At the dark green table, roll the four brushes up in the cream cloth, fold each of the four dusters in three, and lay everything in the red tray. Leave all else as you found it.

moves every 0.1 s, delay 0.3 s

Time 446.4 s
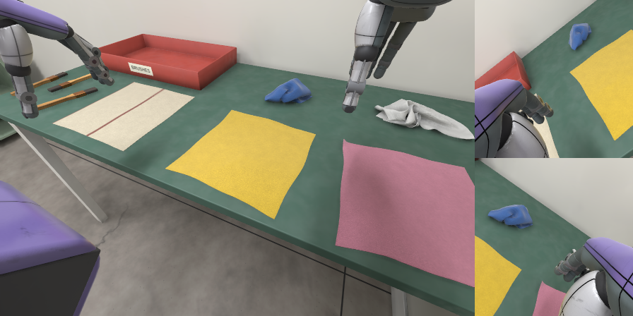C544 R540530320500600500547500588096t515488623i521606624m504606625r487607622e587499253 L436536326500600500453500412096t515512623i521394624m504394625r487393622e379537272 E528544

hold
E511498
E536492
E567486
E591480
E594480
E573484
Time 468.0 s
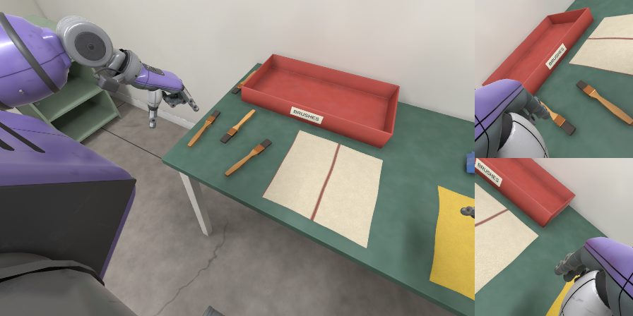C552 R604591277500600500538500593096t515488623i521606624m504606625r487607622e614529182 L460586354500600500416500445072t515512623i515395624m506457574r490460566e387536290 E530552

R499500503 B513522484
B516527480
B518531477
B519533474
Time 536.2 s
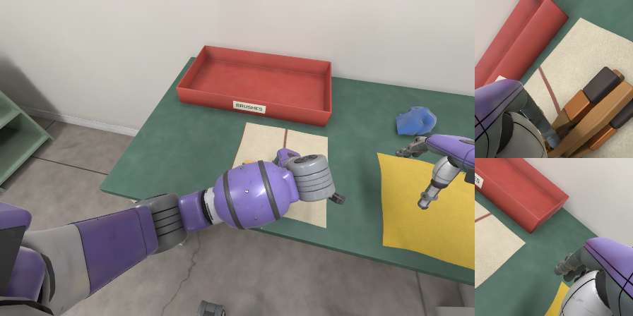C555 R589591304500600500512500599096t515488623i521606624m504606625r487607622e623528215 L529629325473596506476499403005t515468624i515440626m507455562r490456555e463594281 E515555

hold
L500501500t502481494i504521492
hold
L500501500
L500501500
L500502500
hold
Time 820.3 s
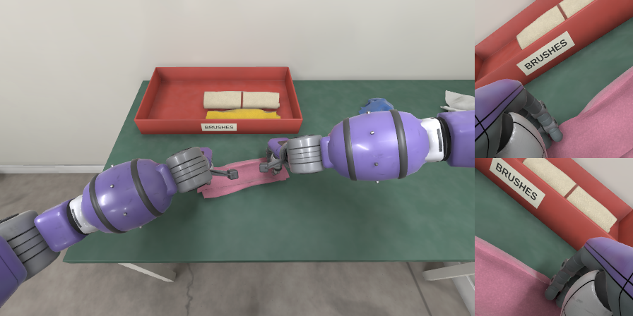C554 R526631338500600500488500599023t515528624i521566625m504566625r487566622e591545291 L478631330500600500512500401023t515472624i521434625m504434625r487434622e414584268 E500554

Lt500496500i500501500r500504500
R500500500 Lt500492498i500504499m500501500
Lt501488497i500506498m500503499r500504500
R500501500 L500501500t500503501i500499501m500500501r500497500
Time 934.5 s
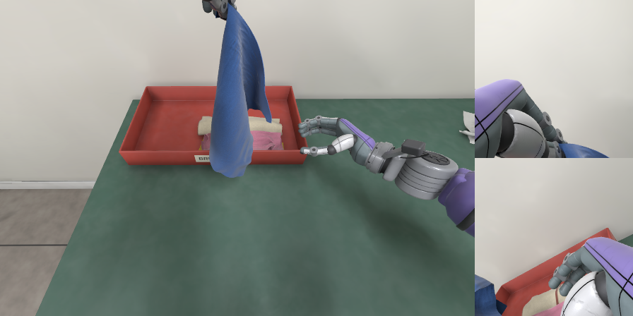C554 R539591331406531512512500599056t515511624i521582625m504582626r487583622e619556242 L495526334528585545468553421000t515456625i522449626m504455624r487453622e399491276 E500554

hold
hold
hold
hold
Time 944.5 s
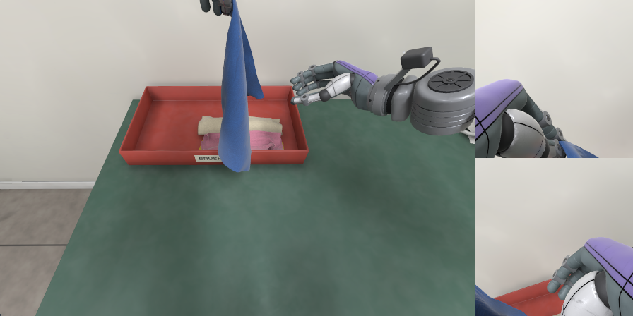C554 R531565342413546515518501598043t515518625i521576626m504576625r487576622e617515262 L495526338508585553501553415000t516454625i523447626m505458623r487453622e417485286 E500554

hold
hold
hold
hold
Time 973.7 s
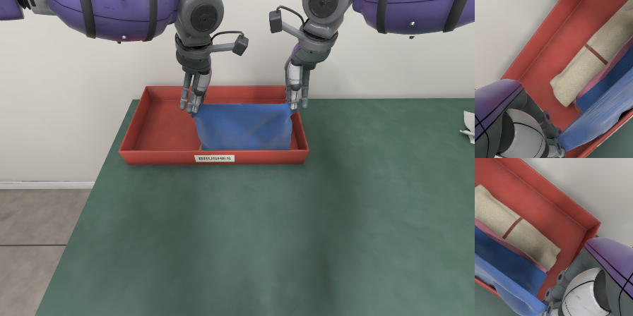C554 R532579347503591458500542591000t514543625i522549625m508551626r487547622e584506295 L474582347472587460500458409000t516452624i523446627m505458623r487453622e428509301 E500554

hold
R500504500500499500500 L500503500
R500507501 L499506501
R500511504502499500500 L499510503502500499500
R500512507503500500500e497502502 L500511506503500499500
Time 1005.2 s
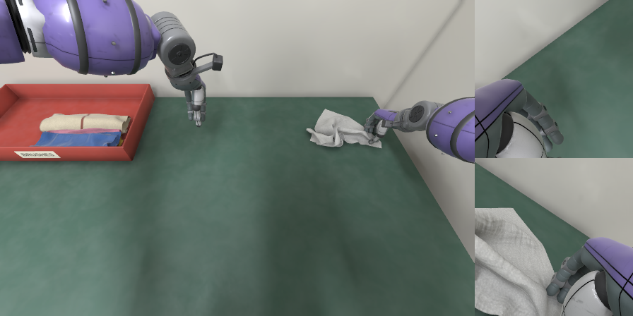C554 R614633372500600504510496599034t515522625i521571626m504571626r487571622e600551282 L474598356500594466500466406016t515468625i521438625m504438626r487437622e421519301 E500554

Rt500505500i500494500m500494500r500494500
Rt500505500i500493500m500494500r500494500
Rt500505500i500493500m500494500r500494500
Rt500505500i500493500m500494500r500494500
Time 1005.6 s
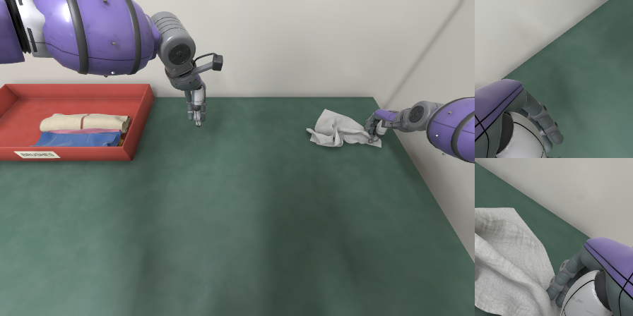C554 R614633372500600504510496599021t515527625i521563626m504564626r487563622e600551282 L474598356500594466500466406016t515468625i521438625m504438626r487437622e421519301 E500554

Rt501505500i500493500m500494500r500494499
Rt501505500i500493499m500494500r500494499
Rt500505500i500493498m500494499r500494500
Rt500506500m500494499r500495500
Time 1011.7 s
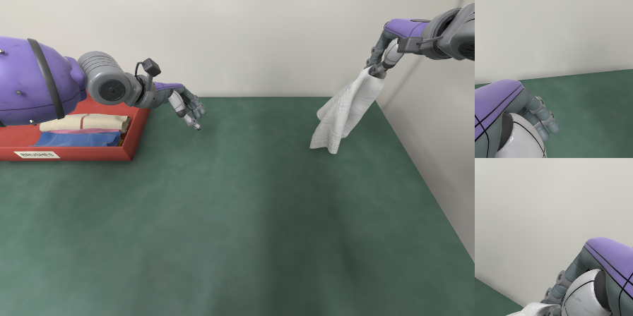C554 R573561358501594533502467594000t513538624i522549625m506551626r487547622e619520260 L474593351562578486499484401046t515483625i521423625m504423626r487422622e394528282 E500554

R467473484505499500500 L504500494503498486500
R466474484505500500500 L505500495503499486500
R465475483505500500500e489484515 L506501495503499486500e501502499
R465476483505500500500e488481517 L506500495504499486500
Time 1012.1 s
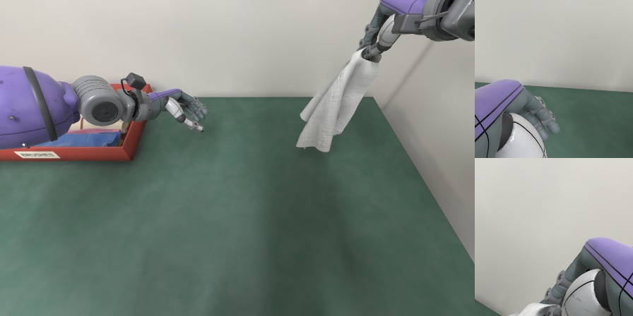C554 R560548352501591541500459591000t513538624i522549625m506551626r487547622e618518261 L476592348577564492499489401046t515483625i521423625m504423626r487422622e390534278 E500554

R465478482505500500500e485481519 L508500495504499486500e502505502
R464479481504500500500e482481521 L508500495503500486500e501514499
R466482483504500500500e480481520 L508502495502499488500e502516499
R469483484504500500500 L508500496503499489500
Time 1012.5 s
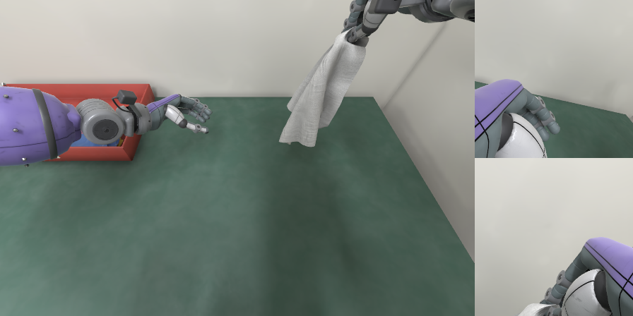C554 R544536344501587549500451587000t513538624i522549625m506551626r487547622e612509269 L479591346589545497499495400046t515483625i521423625m504423626r487422622e390535277 E500554

R476487488 L506501497502499492500
R484493492501500500500 L504501498501500494500
R492497496
hold
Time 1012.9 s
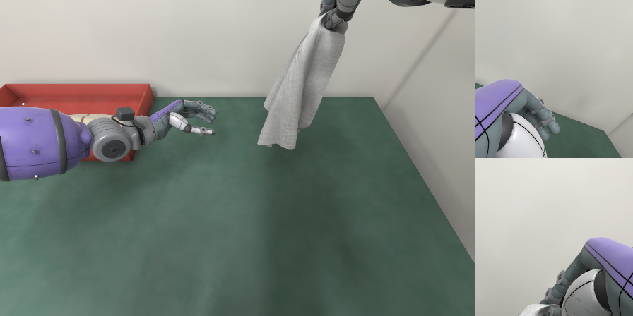C554 R531529337501584554500446584000t513538624i522549625m506551626r487547622e604502276 L483591344596530499499499400046t515483625i521423625m504423626r487422622e391541277 E500554

hold
hold
hold
hold
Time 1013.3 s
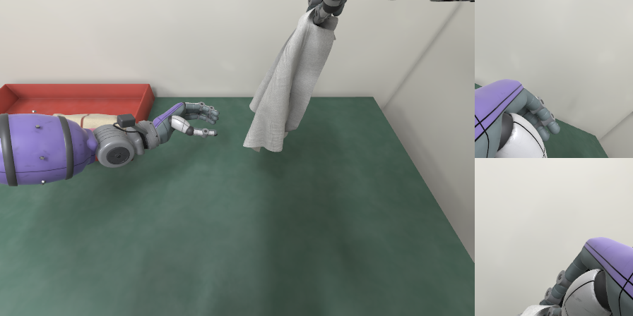C554 R527527336501584554500446584000t513538624i522549625m506551626r487547622e603501278 L484591344597526499499500400046t515483625i521423625m504423626r487422622e391542278 E500554

hold
hold
hold
hold
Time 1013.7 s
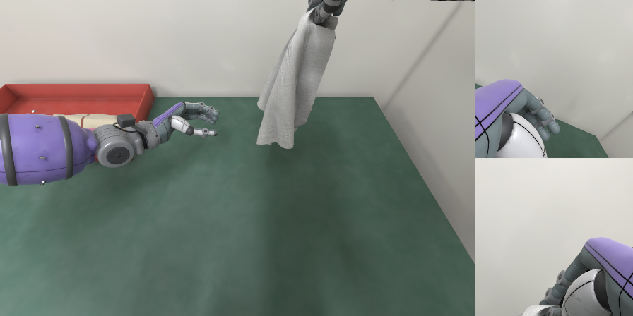C554 R528527336501584554500446584000t513538624i522549625m506551626r487547622e603501278 L484591344597526499499500400046t515483625i521423625m504423626r487422622e391542277 E500554

hold
hold
hold
hold
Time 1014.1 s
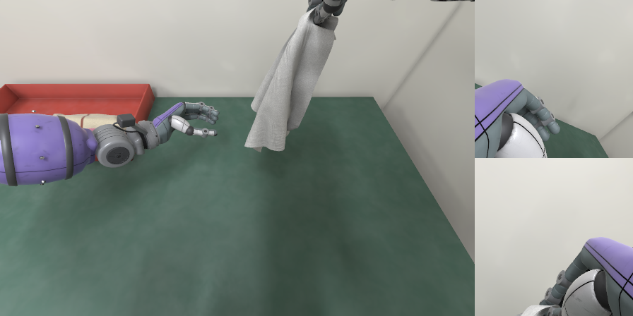C554 R528528336501584554500446584000t513538624i522549625m506551626r487547622e603501278 L484591344597526499499500400046t515483625i521423625m504423626r487422622e391542277 E500554

hold
hold
hold
hold
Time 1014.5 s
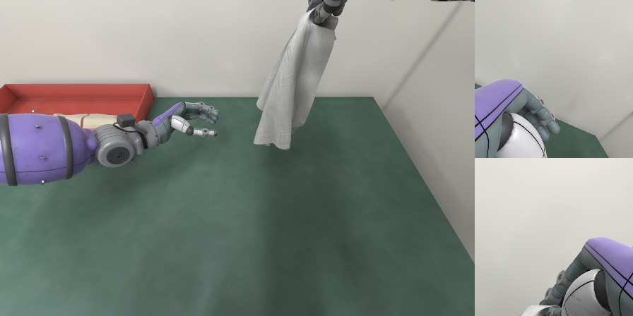C554 R528528336501584554500446584000t513538624i522549625m506551626r487547622e603501278 L484591344597526499499500400046t515483625i521423625m504423626r487422622e391542277 E500554

hold
hold
hold
hold
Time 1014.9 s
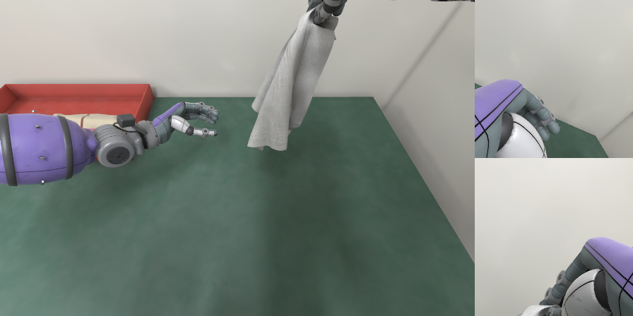C554 R528528336501584554500446584000t513538624i522549625m506551626r487547622e603501278 L484591344597526499499500400046t515483625i521423625m504423626r487422622e391542277 E500554

hold
hold
hold
hold
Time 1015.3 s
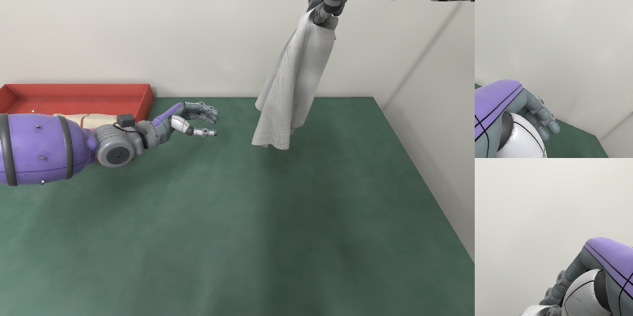C554 R528528336501584554500446584000t513538624i522549625m506551626r487547622e603501278 L484591344597526499499500400046t515483625i521423625m504423626r487422622e391542277 E500554

hold
hold
hold
hold
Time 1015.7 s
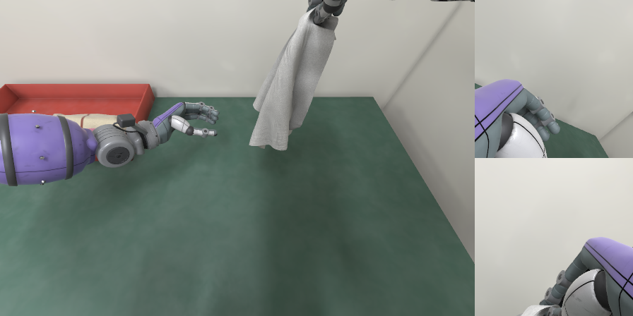C554 R528528336501584554500446584000t513538624i522549625m506551626r487547622e603501278 L484591344597526499499500400046t515483625i521423625m504423626r487422622e391542277 E500554

hold
hold
hold
hold
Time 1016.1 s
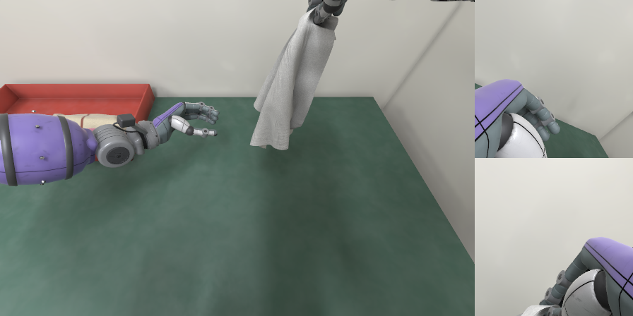C554 R528528336501584554500446584000t513538624i522549625m506551626r487547622e603501278 L484591344597526499499500400046t515483625i521423625m504423626r487422622e391542277 E500554

hold
hold
hold
hold
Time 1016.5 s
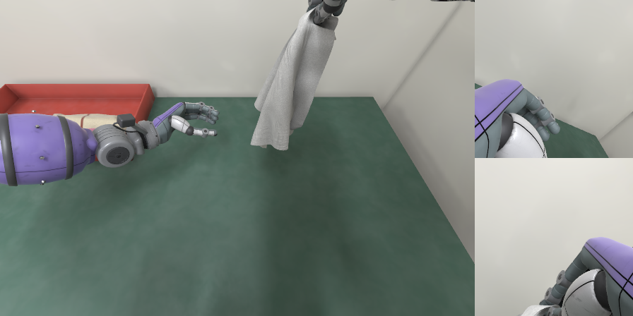C554 R528528336501584554500446584000t513538624i522549625m506551626r487547622e603501278 L484591344597526499499500400046t515483625i521423625m504423626r487422622e391542277 E500554

hold
hold
hold
hold
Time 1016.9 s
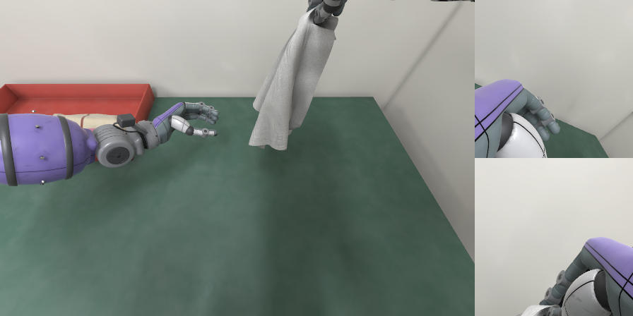C554 R528528336501584554500446584000t513538624i522549625m506551626r487547622e603501278 L484591344597526499499500400046t515483625i521423625m504423626r487422622e391542277 E500554

hold
hold
hold
hold
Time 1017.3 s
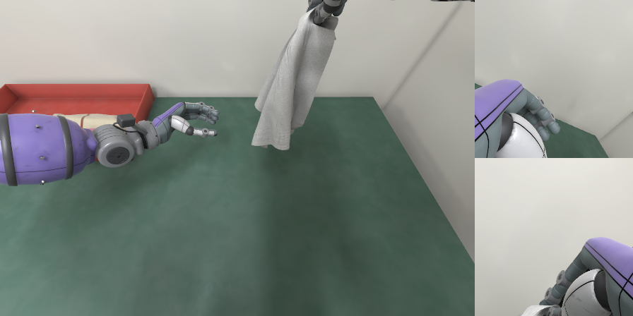C554 R528528336501584554500446584000t513538624i522549625m506551626r487547622e603501278 L484591344597526499499500400046t515483625i521423625m504423626r487422622e391542277 E500554

hold
hold
hold
hold
hold
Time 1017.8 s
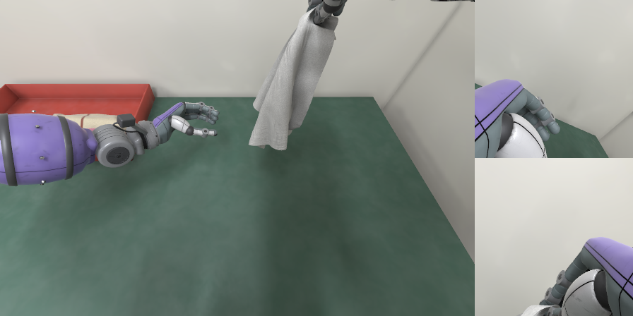C554 R528528336501584554500446584000t513538624i522549625m506551626r487547622e603501278 L484591344597526499499500400046t515483625i521423625m504423626r487422622e391542277 E500554

hold
hold
L502505496501497498500
L504510493501493496500
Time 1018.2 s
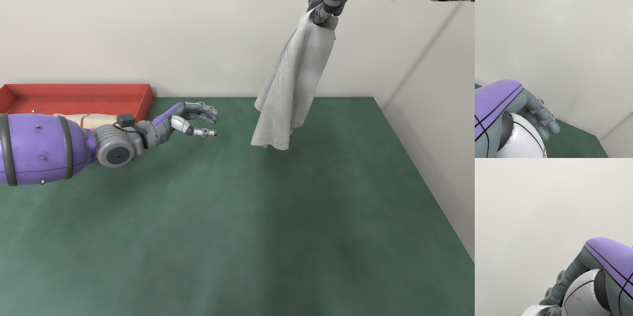C554 R528528336501584554500446584000t513538624i522549625m506551626r487547622e603501278 L484591344597526499499500400046t515483625i521423625m504423626r487422622e391542277 E500554

L507516488501488494500
L509516487502486493500
L512518485502484492500
L514516486502484492500
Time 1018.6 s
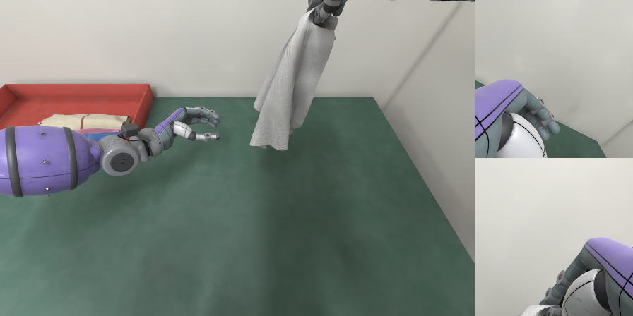C554 R528528336501584554500446584000t513538624i522549625m506551626r487547622e603501278 L485593342597522506506501400046t515483625i521423625m504423626r487422622e391546276 E500554

L516515486501484493500
L517512487502484493500e520528504
L520510487502484494500
L522508487503484494500
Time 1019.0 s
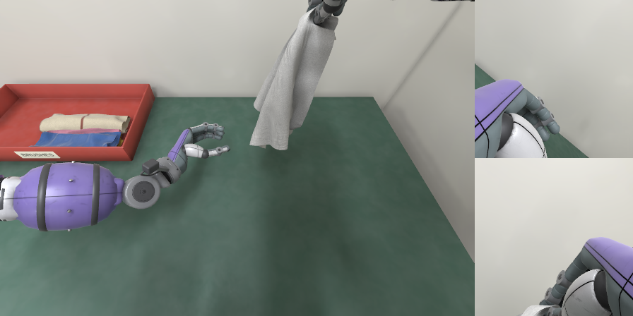C554 R528528336501584554500446584000t513538624i522549625m506551626r487547622e603501278 L490600337595511528528501404046t515483625i521423625m504423626r487422622e394558273 E500554

R500499500 L523506488503484495500
L525507488503484495500
L524505489502486496500
L522503491502488497500e534523499
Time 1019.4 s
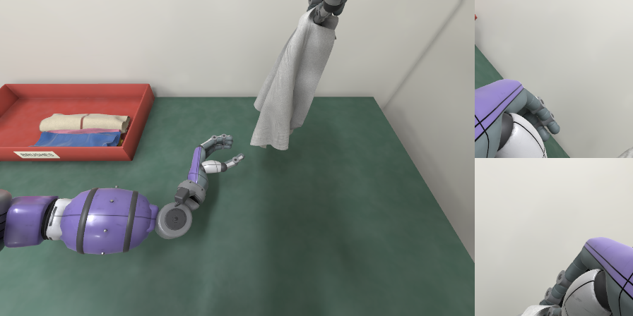C554 R528527336501584554500446584000t513538624i522549625m506551626r487547622e603501278 L499603332585501552552501415046t515483625i521423625m504423626r487422622e407574274 E500554

L516501494502491498500
L512500496501495498500
L506500498500498499500
hold
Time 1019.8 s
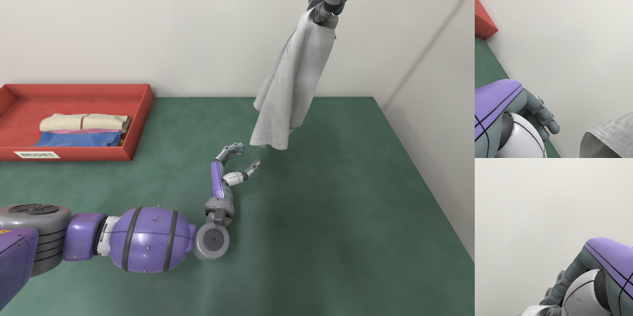C554 R528527336501584554500446584000t513538624i522549625m506551626r487547622e602501278 L507605329576496565565501424046t515483625i521423625m504423626r487422622e418583273 E500554

hold
hold
hold
L500500501
hold
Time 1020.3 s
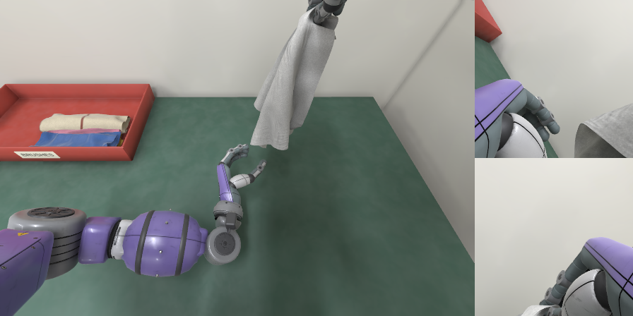C554 R528527336501584554500446584000t513538624i522549625m506551626r487547622e603501278 L509605329574495568568500426046t515483625i521423625m504423626r487422622e423586273 E500554

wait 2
L503499502501499499500
L506499505501498499500
L509499508501497499500
L511499510501496498500
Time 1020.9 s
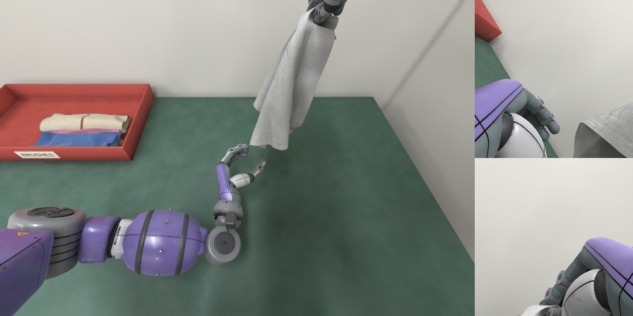C554 R528527336501584554500446584000t513538624i522549625m506551626r487547622e603501278 L509604329573494568568500427046t515483625i521423625m504423626r487422622e424586273 E500554

L512498511502496498500
L512498511502497498500
L511498510502497498500
L510497509
